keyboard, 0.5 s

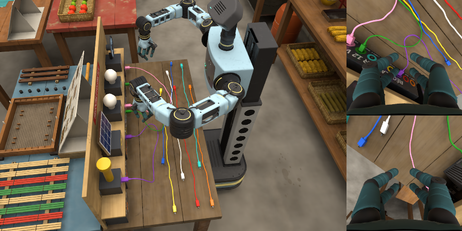R -164 1107 1330, 0 100 1, -66 1 -75, 22, tips 19 -19 131, 19 19 131, -19 19 131, -19 -19 131. L -153 1095 853, 0 100 0, 73 0 -69, 22, tips 19 19 131, 19 -19 131, -19 -19 131, -19 19 131. Base. Camera 1229, 0 79 62, 100 0 0

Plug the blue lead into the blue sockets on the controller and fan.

R> d2 r1 x1 L> d2 r1 w1 x1 B -36 -2 0.0
